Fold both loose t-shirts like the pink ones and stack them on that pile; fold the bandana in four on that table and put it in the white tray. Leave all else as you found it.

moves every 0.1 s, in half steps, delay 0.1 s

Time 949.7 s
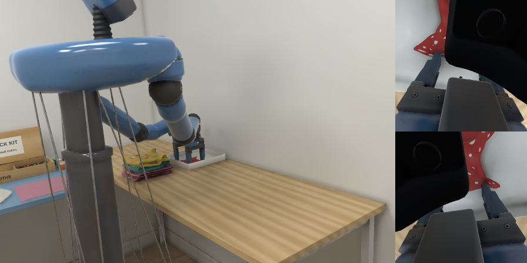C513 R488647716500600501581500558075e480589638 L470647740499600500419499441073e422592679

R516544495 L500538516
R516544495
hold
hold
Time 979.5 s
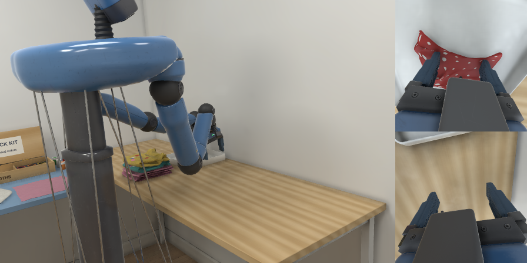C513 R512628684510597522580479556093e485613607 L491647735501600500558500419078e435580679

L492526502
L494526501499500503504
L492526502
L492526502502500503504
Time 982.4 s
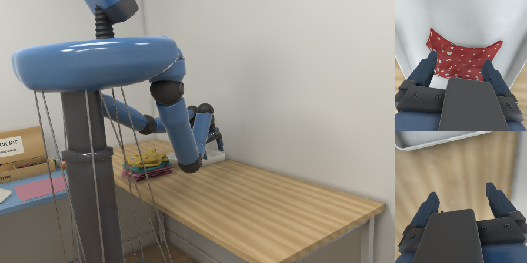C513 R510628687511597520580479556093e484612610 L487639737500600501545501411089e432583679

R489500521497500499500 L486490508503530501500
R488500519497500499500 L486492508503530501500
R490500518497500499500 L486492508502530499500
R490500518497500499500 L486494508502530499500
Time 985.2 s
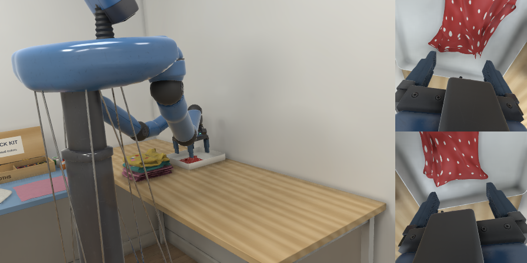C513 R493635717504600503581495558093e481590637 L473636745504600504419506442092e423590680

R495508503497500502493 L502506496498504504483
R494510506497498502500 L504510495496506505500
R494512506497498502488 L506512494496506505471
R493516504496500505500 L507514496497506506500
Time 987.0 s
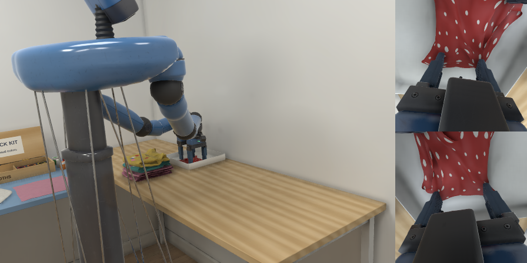C513 R490646720500600498581501559081e481584641 L476646743497600499415497448063e427585681

R501514497 L500516500
R501518497 L497518499
R501522497 L497522499
R501526497 L497526499
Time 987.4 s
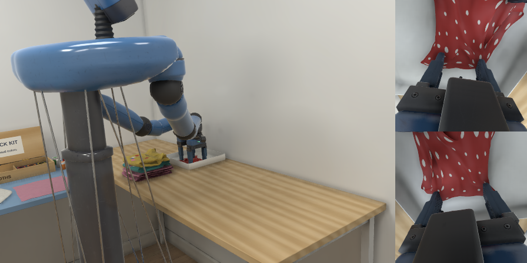C513 R490647719501600499581500559081e481584641 L476647743498600500415498448063e427585682

R501528497 L497530499
R501532497 L497532499
R501534497 L497534499
L497536499
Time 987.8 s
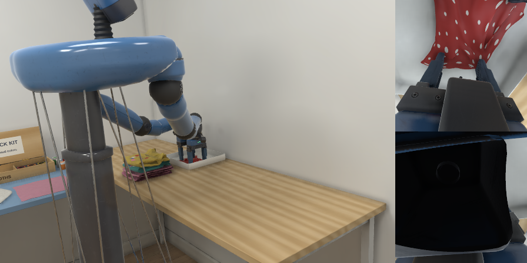C513 R490647720500600500581500559081e481584642 L476647743499600500415499448063e427585682

hold
hold
R501536497 L497536499498500504503
R502536496
R504538495494500501503 L496536500496498505506
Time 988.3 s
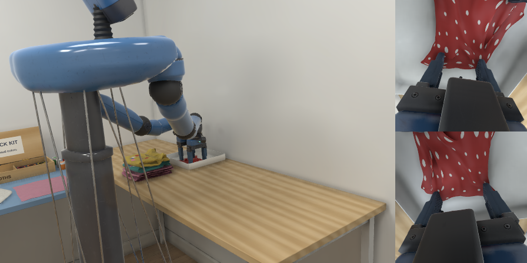C513 R490647720500600500581500559081e481584642 L476647743499600501415500448063e427585682

R506538494493500500500 L495538503
R508540493493500500505 L492540507498498504505
R509540492 L491540508499498505500
R511540491493500500504 L490540506497496506505
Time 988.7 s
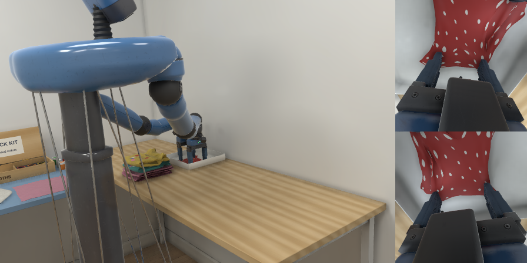C513 R491647719500600500581500559084e481583642 L475647743500600500415500447071e427584682

R513540490 L489540509
R514542489 L489540509
R516542488 L487542510498496508500
hold
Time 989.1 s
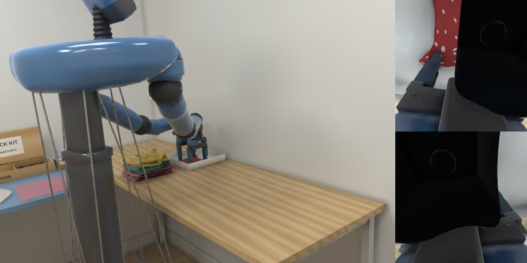C513 R491647719500600501580500560086e481584642 L475647743500600500416500446075e427584683

hold
hold
R511542491 L490540506
R509540495 L490540503
R507540496 L491538501
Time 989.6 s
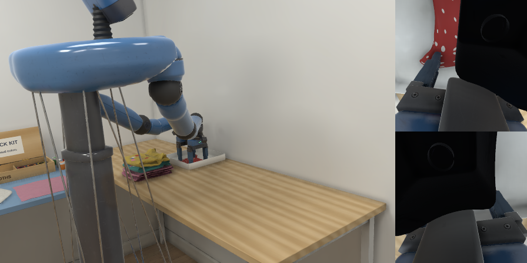C513 R491647719500600501580500560086e482584641 L475647744500600500416499446075e427584683

R503540498 L494538497497498506500
R502538499 L495538496
R500538500496502500500 L496536493
R501536502 L498534492496500505500
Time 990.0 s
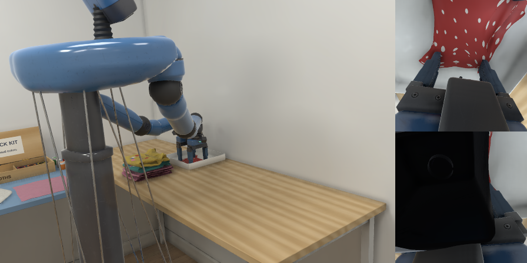C513 R491647720500600500580500560087e481583642 L475647743499600500416499445076e427585682

R500532500496500500500 L499532494
R500530500 L499530494
R500528500 L499526494
R500526500497500499500 L499524494
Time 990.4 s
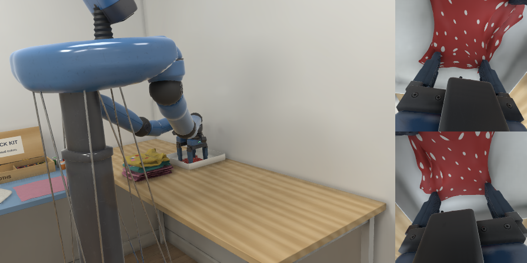C513 R491647720500600500580500559087e481583642 L475647743499600500417499445076e426586682

R500522500 L498520497
R500518500 L498516497
R500512500 L498510497
R500502500 L498502497
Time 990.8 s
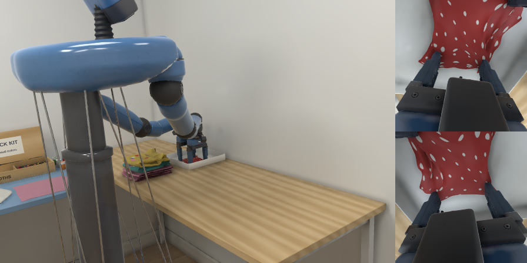C513 R491647720501600500580500559087e481583642 L475647742499600500417499445076e426586681

R499492498 L498492497
R502478499499500498500 L499478498500500500500
R502466499501500497500 L500466500502500496505
R499462498502500496500 L499462498502500496500
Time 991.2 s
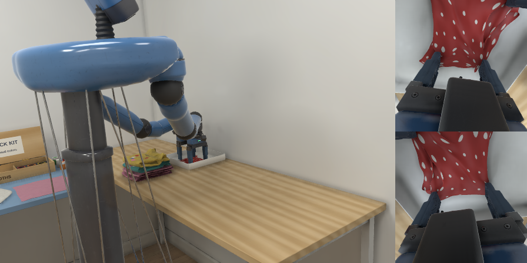C513 R491645720501600498580500559088e481584642 L475645742498600499417498445076e426587681

R499466498502500496503 L499464498501500497511
R500472500502500496500 L500472500501500497500
R501478502503500498505 L501480502502500499507
R501486502502500499500 L500486500502500499500
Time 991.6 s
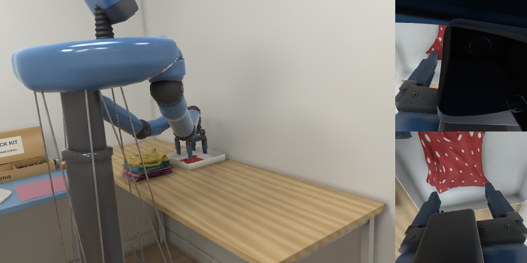C513 R491637720504600501580496559088e480585641 L475637742501600501417501445087e425588680

R502492499 L502490499
hold
L500498500
R500500500 L500500500
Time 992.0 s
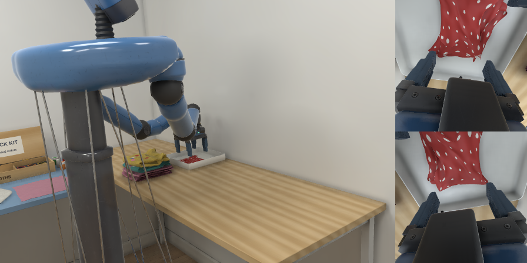C513 R491635720504600501580496559093e480585641 L475635742502600501417502445093e425588680

hold
hold
hold
R499498498 L500498500
R499490498e500492500 L500490500e500492500
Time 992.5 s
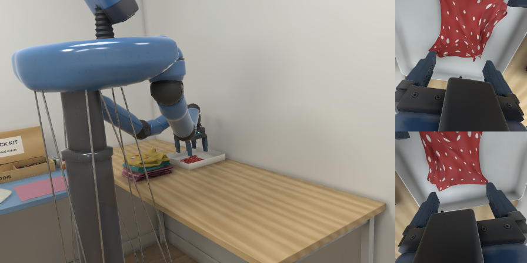C513 R491635720504600501580496559093e480585641 L475635742502600501417502445093e425588680

R500478500e500478500 L499476498e499480498
R500466500e500464500 L499466498e499466498
R499456498e500458500 L499458498e500458500
R499448498e498456501 L500448500e501456502
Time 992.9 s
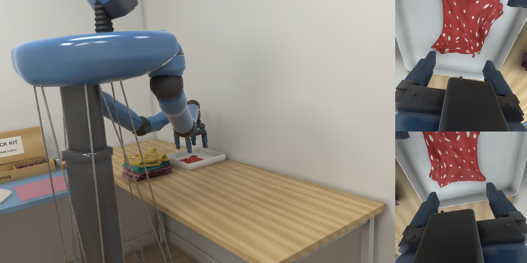C513 R491628720504600501580496559093e480581641 L475629742502600501417502445093e425584680

R500452500e498458501 L500450500e501458502
R500458500e500460500 L500458500e500462500
R500460500e500462500 L500460500e500462500
R500462500e500462500 L500462500e500462500
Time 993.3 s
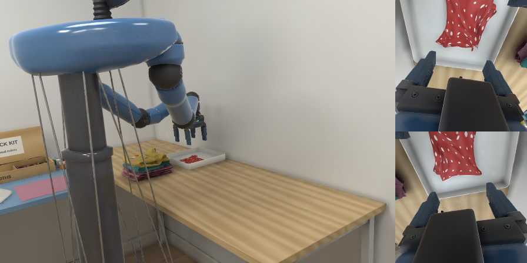C513 R491618720504600501580496559093e480572641 L475618742502600501417502445093e425575680

R500462500e500462500 L499462498e499462498
R499462498e500462500 L499464498e499462498
R499460498e500460500 L500462500e500460500
R500460500e500460500 L500460500e500460500
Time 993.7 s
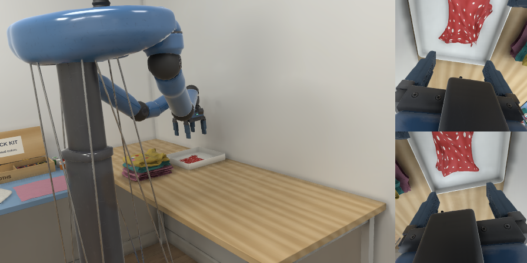C513 R491609720504600501580496559093e480563641 L475610742502600501417502445093e425566680

R500460500e500460500 L500458500e500462500
R500462500e500462500 L499460498e499462498
R499464498e499462498 L499464498e499462498
R499460498e499460498 L500462500e500460500
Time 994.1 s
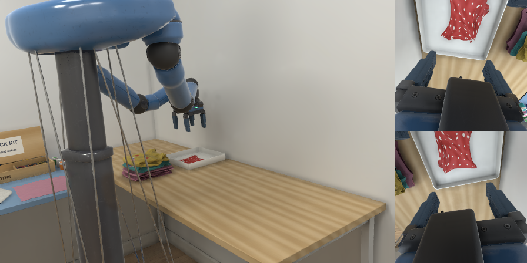C513 R491601721504600501580496559093e480554641 L475601742502600501417502445093e425557680

R500460500e500460500 L500460500e500460500
R500460500e500460500 L500460500e500462500
R500466500e500462500 L499466498e499462498
R500474500e499464498 L500474500e499464498
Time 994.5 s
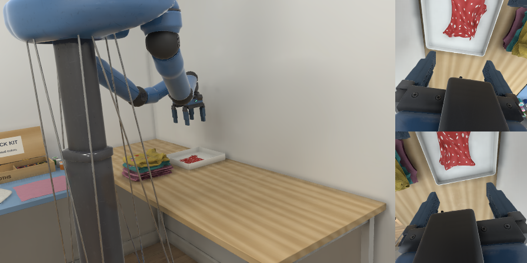C513 R491592721504600501580496559093e480545641 L475592742502600501417502445093e425548680

Re499480498 L502488499e499480498
hold
hold
R500496500
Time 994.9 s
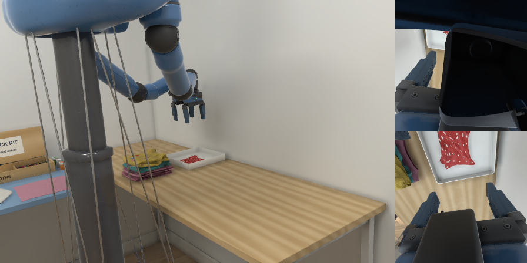C513 R491590720504600501580496559093e480541641 L475590742502600501417502445093e425544680

hold
hold
R503498494502500499500 L494498494500496500500
R508498486 L488498488501490497495
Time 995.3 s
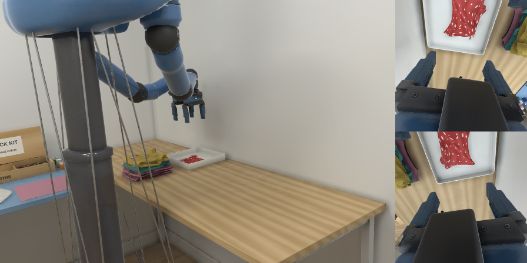C513 R491590720504600502580496559093e480541641 L475590742502600501417502445093e425544680

R515500475503500498500 L482498481501482497500
R522500466507500496500 L478500474501474497492
R525500460507502496500 L476500470501470497500
R526498457507502496500 L473500470501470497500
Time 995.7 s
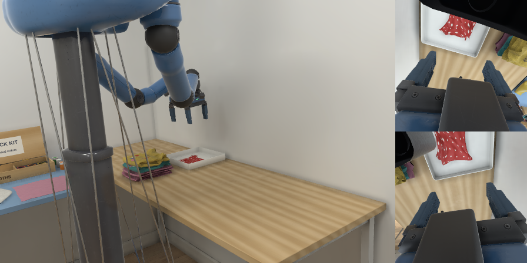C513 R495590715507600505580491559093e481548635 L471590738504600502427504432086e422550676

R526500457507500496500 L473502470501470497496
R526502457505500497500 L473504470501470497493
R527502459505500497500 L474504471501470497500
R527502459507500496500 L475504473501470497497
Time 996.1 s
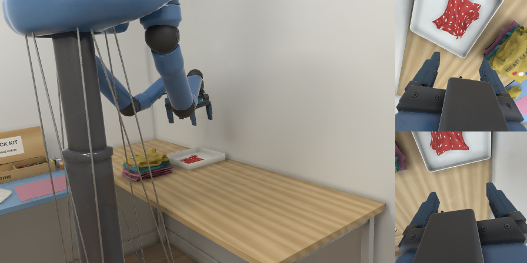C513 R501590705509599510580486558093e482557626 L465590731505600504445507417078e416558670

R525502455507500496500 L474506471501470497500
R525500455507502496500 L476506470501470497496
R525500455507500496500 L477506472501470497500
R525502455505500497500 L477506472501470497497
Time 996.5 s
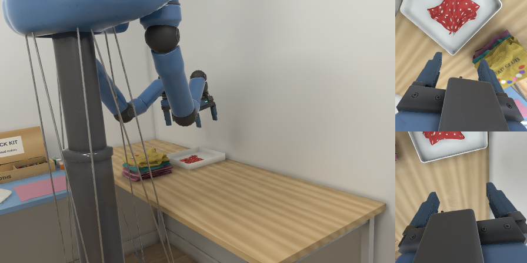C513 R507590696512598516580481557093e483564616 L460592725506600507466509406071e411564664

R526502454505500497500 L477508472501470497500
R526502454504500495500 L478508474501470497497
R526502454504502495500 L479510476500470496500
R527502451503502494500 L478512474498470497497
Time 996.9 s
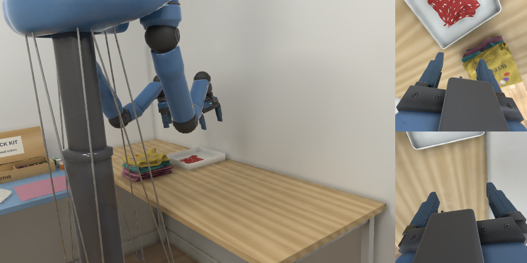C513 R513591685515597520579476556093e483569606 L455594719507599509489510401065e406569657

R526504450501500495500 L477512472498470497500
R526504450501500495500 L477512472498470497497
R526504450500500493500 L478514474498470497500
R526504450500500493500 L478516474498470497497
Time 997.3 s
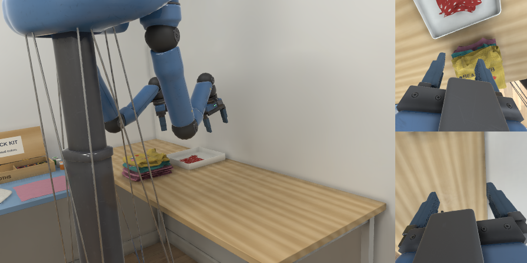C513 R519592674519596522579471555093e483573597 L450596713508599510512509401059e401572651

R527504447501502495500 L478518474498470497500
R527506447501502495500 L478520474498470497497
R525506448501500495500 L479522476498470497500
R527506447503500494500 L480522474498470497500
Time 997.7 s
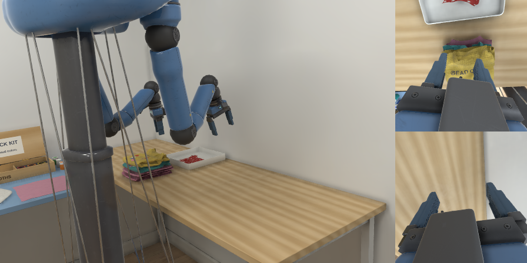C513 R525593663524594523578467554093e481576588 L445601707509599510535507407053e396575645

R525506448501500495500 L481522476498472497500
R522504455501500495500 L483520480499474498497
R516504465501502495500 L486516485499480498500
R513504474 L491510489499486498500
